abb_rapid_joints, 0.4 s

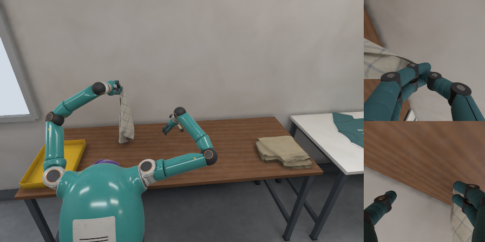R joints 136 122 -70 119 110 -78 -97, 469 -374 1034, 58 20 -79, -57 79 -22, 89, tips 0 -54 145, 12 53 147, -12 53 147. L joints 157 45 -65 81 -113 79 55, 607 -58 1275, 87 -32 -37, 34 -13 93, 0, tips 0 1 143, 12 2 144, -12 0 145. Torso joints 299. Base. Camera -831 -306 1877, 85 -9 -52, -11 -99 0
T_ROB_R: MoveAbsJ [136.4,121.9,-69.7,119.1,109.7,-77.6,-97.0], vmax, fine, tool0;
T_ROB_R: g_MoveTo 89.4;
T_ROB_R: Set_thumb [0.0,-53.6,145.4];
T_ROB_R: Set_index [11.5,53.0,146.7];
T_ROB_R: Set_middle [-11.5,52.7,146.7];
T_ROB_L: MoveAbsJ [157.0,45.1,-65.0,81.4,-113.1,78.7,55.0], vmax, fine, tool0;
T_ROB_L: g_MoveTo 0.0;
T_ROB_L: Set_thumb [0.0,1.1,143.4];
T_ROB_L: Set_index [11.5,1.7,143.9];
T_ROB_L: Set_middle [-11.5,0.2,145.5];
Set_torso [299.1];
Set_base [0.0,0.0,0.0];

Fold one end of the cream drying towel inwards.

T_ROB_R: MoveAbsJ [136.4,122.0,-69.8,119.0,109.8,-77.6,-97.1], vmax, fine, tool0;
T_ROB_R: g_MoveTo 89.9;
T_ROB_R: Set_thumb [0.0,-53.7,145.3];
T_ROB_R: Set_index [11.5,53.4,146.7];
T_ROB_R: Set_middle [-11.5,53.1,146.7];
T_ROB_L: MoveAbsJ [157.0,45.0,-65.0,81.3,-113.1,78.7,55.0], vmax, fine, tool0;
T_ROB_L: Set_thumb [0.0,-19.6,128.8];
T_ROB_L: Set_index [11.5,15.2,135.1];
T_ROB_L: Set_middle [-11.5,17.4,135.6];
Set_base [-5.3,-63.2,0.0];
